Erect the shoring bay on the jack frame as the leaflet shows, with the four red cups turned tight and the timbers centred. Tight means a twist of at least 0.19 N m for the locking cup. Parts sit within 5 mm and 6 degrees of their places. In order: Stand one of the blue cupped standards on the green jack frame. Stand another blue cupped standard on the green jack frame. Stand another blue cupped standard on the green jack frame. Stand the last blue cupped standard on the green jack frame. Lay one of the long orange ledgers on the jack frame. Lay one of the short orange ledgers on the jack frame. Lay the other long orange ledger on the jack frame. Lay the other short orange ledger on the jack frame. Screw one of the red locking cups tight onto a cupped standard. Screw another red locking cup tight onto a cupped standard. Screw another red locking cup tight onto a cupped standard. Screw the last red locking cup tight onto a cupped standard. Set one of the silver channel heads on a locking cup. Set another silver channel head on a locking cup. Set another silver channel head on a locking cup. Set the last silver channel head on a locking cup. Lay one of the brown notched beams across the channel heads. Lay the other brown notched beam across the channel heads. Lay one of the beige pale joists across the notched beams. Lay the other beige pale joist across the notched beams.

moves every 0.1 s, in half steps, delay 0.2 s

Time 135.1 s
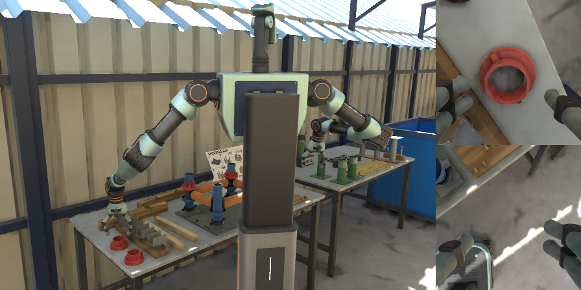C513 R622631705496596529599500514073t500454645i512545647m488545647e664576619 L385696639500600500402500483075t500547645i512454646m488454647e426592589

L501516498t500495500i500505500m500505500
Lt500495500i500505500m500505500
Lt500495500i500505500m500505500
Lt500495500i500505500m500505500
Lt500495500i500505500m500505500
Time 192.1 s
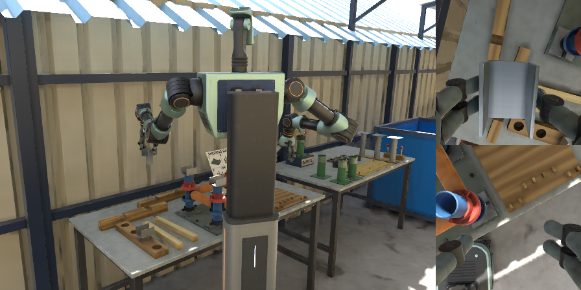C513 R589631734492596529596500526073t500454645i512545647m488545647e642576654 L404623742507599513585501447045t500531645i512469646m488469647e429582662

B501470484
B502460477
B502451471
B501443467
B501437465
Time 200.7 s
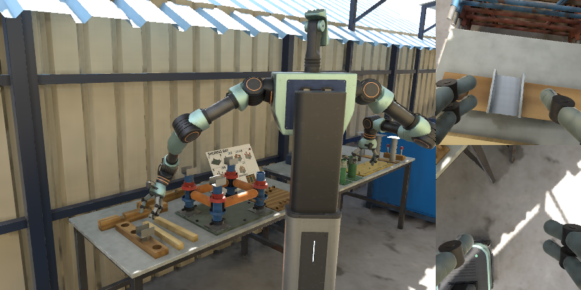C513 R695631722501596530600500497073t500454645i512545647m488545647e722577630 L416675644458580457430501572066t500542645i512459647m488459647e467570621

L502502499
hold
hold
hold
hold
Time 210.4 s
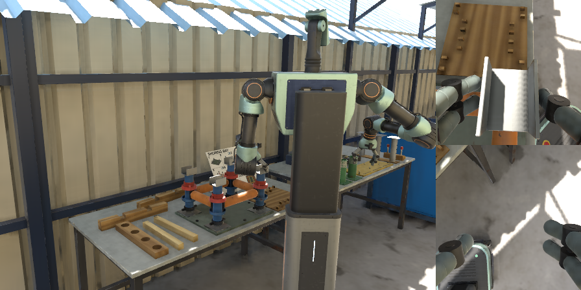C513 R695631722501596530600500497073t500454645i512545647m488545647e722576630 L559647739544580540567501425056t500537645i512464647m488463647e529612637

L496448499
L496438499t500496500i500504500m500504500
L494442500499502502500t500491499i500507499m500506499
L490458499t500497500i500503500m500503500
L492478498t500492499i500506499m500506499
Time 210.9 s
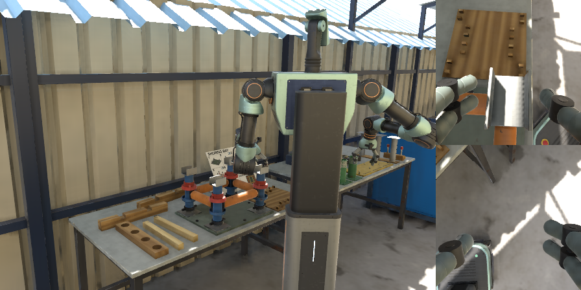C513 R695631722501596530600500497073t500454645i512545647m488545647e722576630 L559637739544580540567501426064t500541645i512460647m488461647e528612639

L497492497t500501500i500500501m500501500
hold
Lt500503501
Lm500499500
Lm500499500 B502505502
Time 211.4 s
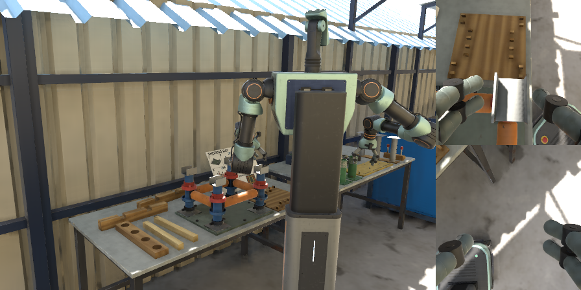C513 R695631722501596530600500497073t500454645i512545647m488545647e722576630 L558631739544581540566501425052t500535645i512465647m488466646e526612642

B505514507
B509525513
B512535518
L487502503 B515543521
B518551525
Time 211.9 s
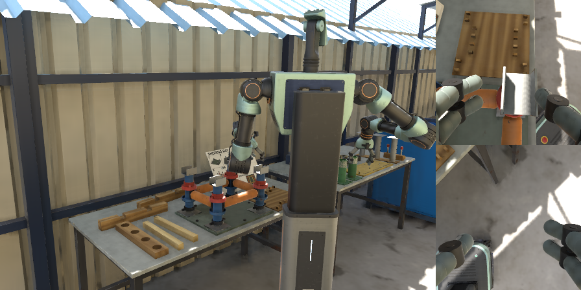C513 R689632725500595530600501499073t500454645i512545647m488545647e716577635 L552631740543581541568502426054t500536646i512465647m488466646e520612643

B520557529
B520560530
B521562531
B522565533
B522565533
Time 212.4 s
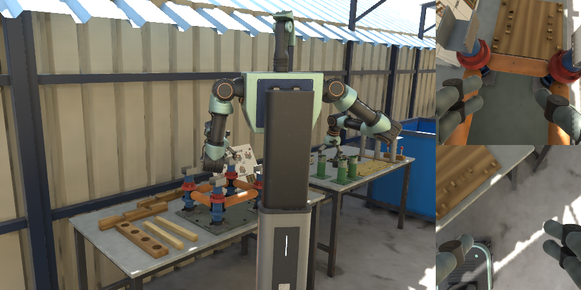C513 R649631744497596529600500509073t500454645i512545647m488545647e686577656 L511631746539581544574501433054t500536646i512465647m488465646e490612645

B521562531
B519557529
B517551526
B515545522
B513536518
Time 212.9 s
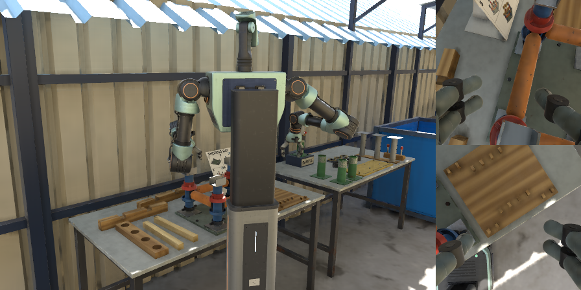C513 R600631761494596529598500520073t500454645i512545647m488545647e648576677 L463632746534581549582501442054t500536646i512465647m488465646e455612644

B509526514
B506517509
hold
hold
hold
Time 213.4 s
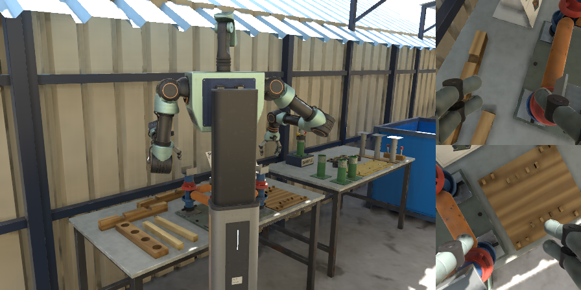C513 R573631767493596528596499526073t500454645i512545647m488545647e627576687 L438631744531580551585501447054t500536646i512465647m488465646e436612641

L487512488498502501500 B500501500
L460534479495506503500
L432558462493510504500
L416570452490514506500
L412578444490514508500
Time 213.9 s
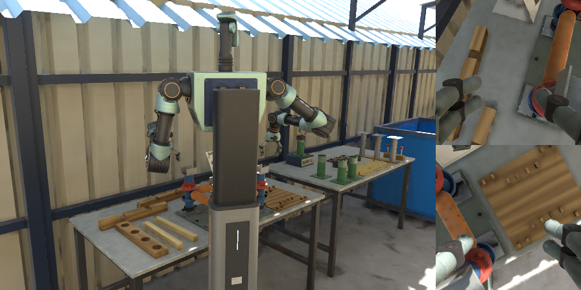C513 R575632767492596528596500526073t500454645i512545647m488545647e627576687 L435635742530582549584501446054t500536646i512465647m488465646e430611639

L417578446489514509500
L414582445489516509500
L413582447489516509500
L412584449489514509500
L414590449489514509500
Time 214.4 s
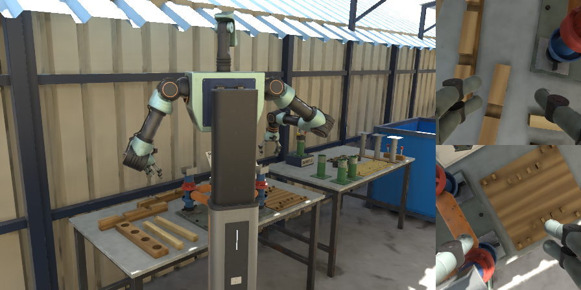C513 R574631767492596529596500526073t500454645i512545647m488545647e626576687 L412656728530588536576500435054t500536646i512465647m488465646e410603629

L422592451491512510500
L435590459493510510500
L460576472496508507500
L481558484
L493532494
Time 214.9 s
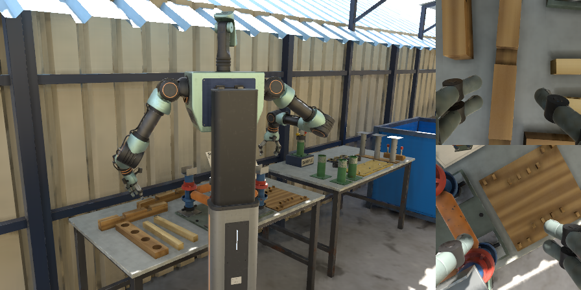C513 R574631767492596529596500526073t500454645i512545647m488545647e626576687 L390680715527593524567500426054t500536646i512465647m488465646e405601632

L499510498499500502500
hold
hold
hold
hold
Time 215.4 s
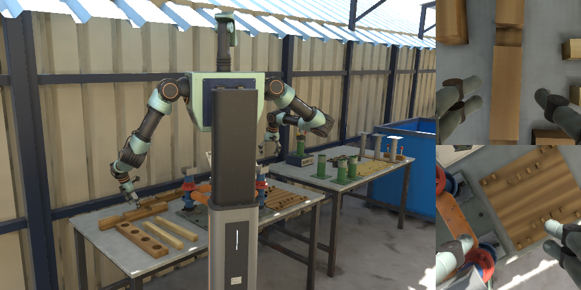C513 R574631767492596529596500526073t500454645i512545647m488545647e626576687 L388689714526594523566500425054t500536646i512465647m488465646e407602636

hold
L502496501
hold
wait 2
L499514498
L499532498
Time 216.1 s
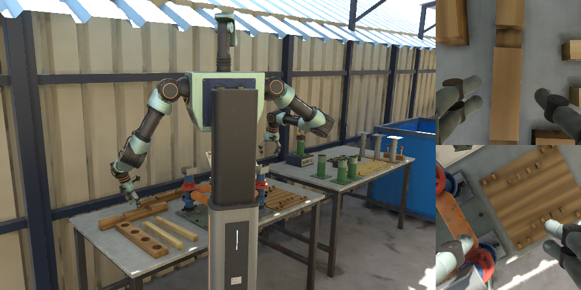C513 R574631767492596529596500526073t500454645i512545647m488545647e626576687 L388688714526594523566500425054t500536646i512465647m488465646e407602636

L499550498
L499560498t500496500i500505500m500504501
L501552498t500495500m500505501
L501536498t500495500i500506500m500505500
L501518498t500495500i500506500m500506500
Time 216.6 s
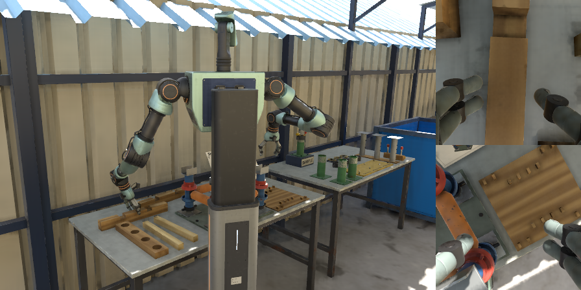C513 R574631767492596529596500526073t500454645i512545647m488545647e626576687 L388700714526594523566500425051t500535646i512466647m488467647e409604642

Lt500495500i500506500m500506500
Lt500494500i500506500m500506500
Lt500494500i500501500m500500499
L499498498498500499500t500499499i500502499m500502499
Lt500489496i500510497m500510497
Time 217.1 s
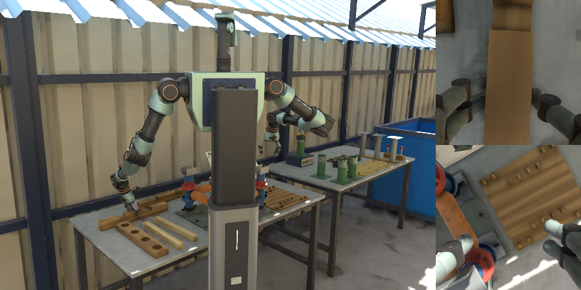C513 R574631767492596529596500526073t500454645i512545647m488545647e626576687 L387704714526594523566501425038t500528646i512473647m488473647e411604647

Lt500478492i500520494m500520495
L501498498t500470487i500525491m500525492
hold
L501488498
L501470498
L504444501500496500500
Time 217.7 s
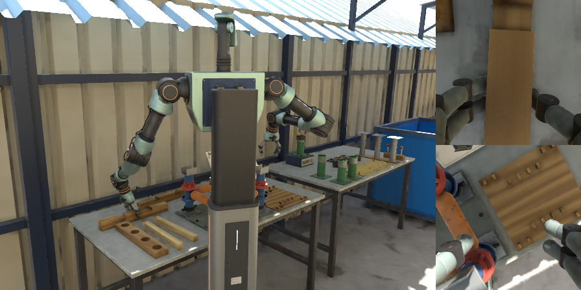C513 R574631767492596529596500526073t500454645i512545647m488545647e626576687 L387704714526594522566500425034t500526645i512475646m488475646e410604647

L513418506498492499500
L525400509497488497500
L532394511497486495500
L538394513495486495500
L544394514496486493500
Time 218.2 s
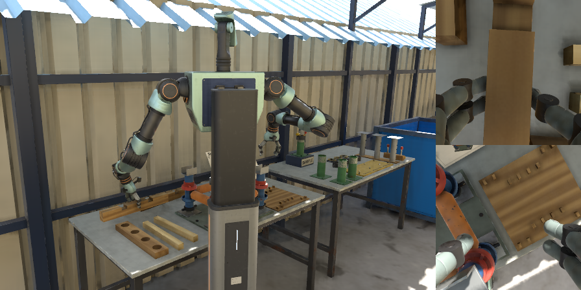C513 R574631767492596529596500526073t500454645i512545647m488545647e627576687 L390688715525594522570498428034t500526645i512475646m488475646e408603636

L546396515496488493500
L551398512496490493500
L556398509496490493500
L556400507494490492500
L556404507496492493500
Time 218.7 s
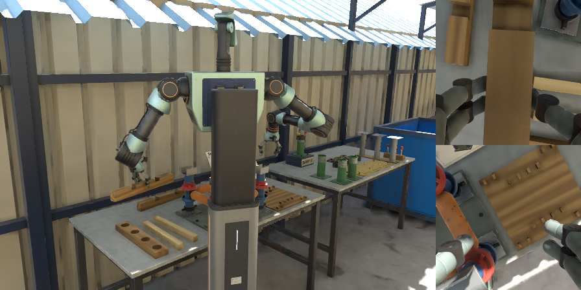C513 R574631767492596528596500526073t500454645i512545647m488545647e626576687 L402661718527594522578492438034t500526645i512475646m488475646e404599629

L558400510496492493500
L558404508496492493500
L556408507496492493500
L546424505495494495500
L534440503497496495500
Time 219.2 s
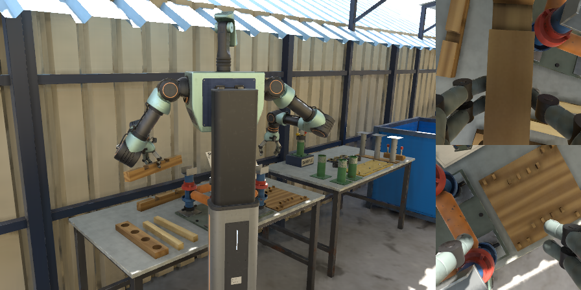C513 R574631767492596529596500526073t500454645i512545647m488545647e626576687 L417635721531593520582484445034t500525645i512475646m488475646e403599632

L520464501
L509482498
hold
hold
hold
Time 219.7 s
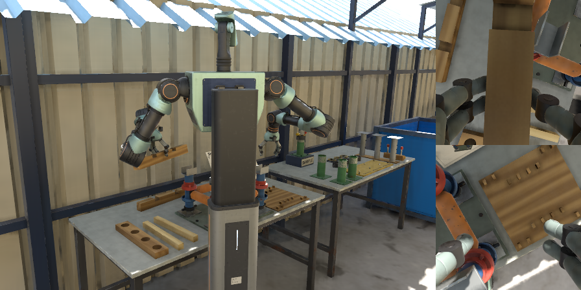C513 R574631767492596529596500526073t500454645i512545647m488545647e626576687 L425622722533592519583481448034t500525645i512475646m488475646e406601638

hold
B500499499
B503492492
B506479478
B509464463
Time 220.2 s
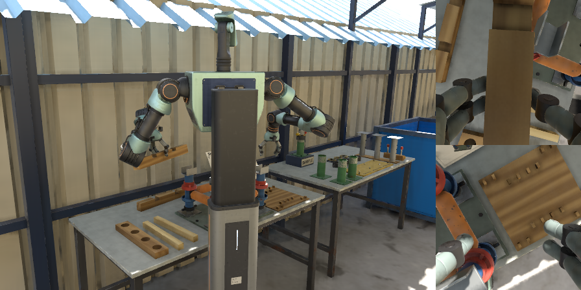C513 R574631767492596529597500526073t500454645i512545647m488545647e627576687 L425622722534592519583480448034t500525645i512475646m488475646e406601638

B512452450
B514445443
L514494502 B513444443
B512447446
B511455453
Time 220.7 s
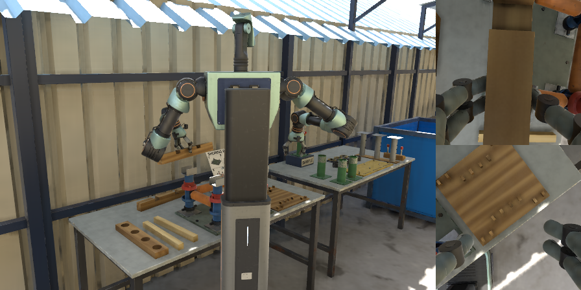C513 R616632766497596529600500510073t500454645i512545647m488545647e650576679 L462622746536592513573480435034t500525645i512475646m488475646e425602664

B508469466
B504482480
hold
hold
hold
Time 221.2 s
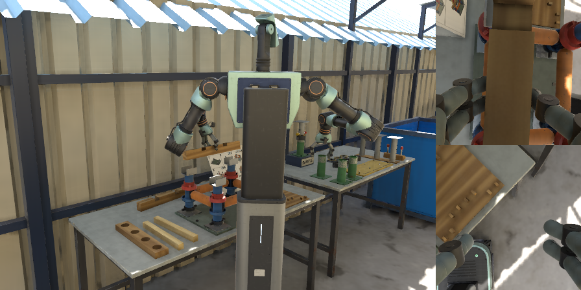C513 R648632759500596530600501497073t500454645i512545647m488545647e674576667 L493622759537593508564481426034t500525645i512475646m488475646e447601685

hold
hold
L507494498500500500500
hold
hold
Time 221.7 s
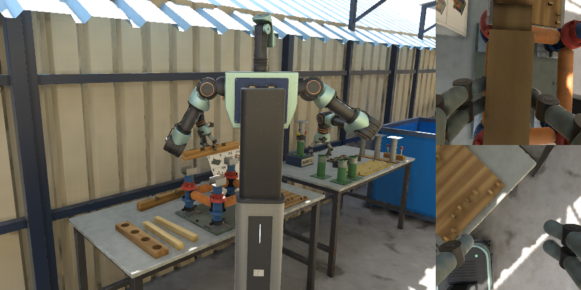C513 R646631759501596530600500497073t500454645i512545647m488545647e673576667 L491622759538592508565480426034t500525645i512475646m488475646e448601685

hold
hold
L492512498
L488528497
L490538497
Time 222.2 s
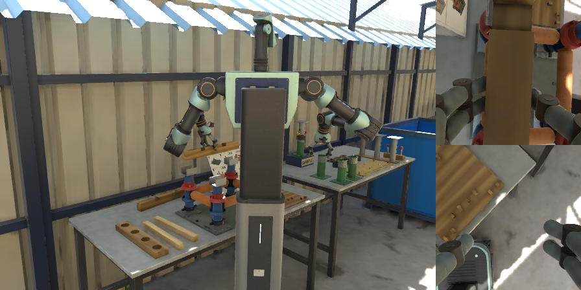C513 R646631759501596530600500497073t500454645i512545647m488545647e673576667 L491623759538592508564480426034t500525645i512475646m488475646e448601685

L495536496
L499522498
hold
hold
hold
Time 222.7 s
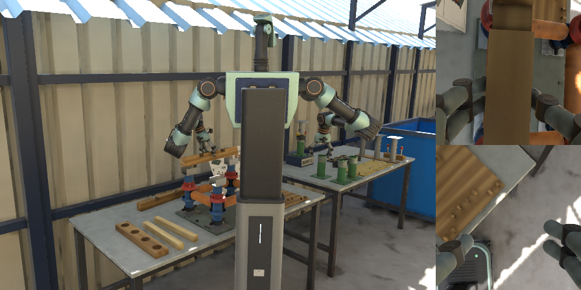C513 R646631759501596530600500497073t500454645i512545647m488545647e673576667 L489631759538592508564480426034t500525645i512475646m488475646e448602681

L499508496501500502500
L501518496503500505500
L503516497511500511500
L504510495520500516500
L504512493520500516500
L504514493513500512500
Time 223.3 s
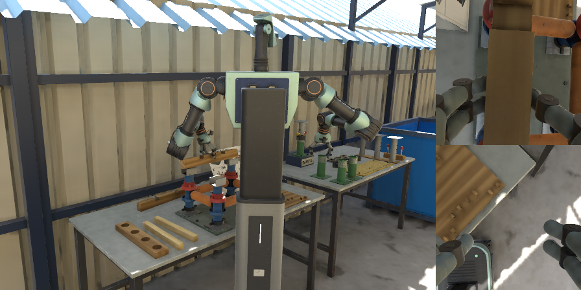C513 R646631759501596530600500497073t500454645i512545647m488545647e673576667 L489635759534593512565486426034t500525645i512475646m488475646e452604678

L502520494507500506500
L501522496
L499522498
L499516498
L499508496
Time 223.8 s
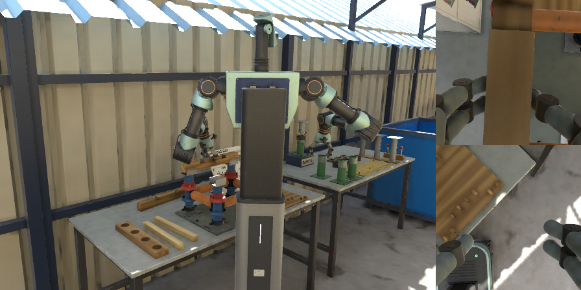C513 R647631759501596530600500497073t500454645i512545647m488545647e673576667 L490640758526594522566499425034t500526645i512475646m488475646e460607671

hold
hold
hold
Lt500478492i500518494m500519494
Lt500492498i500506499m500506499
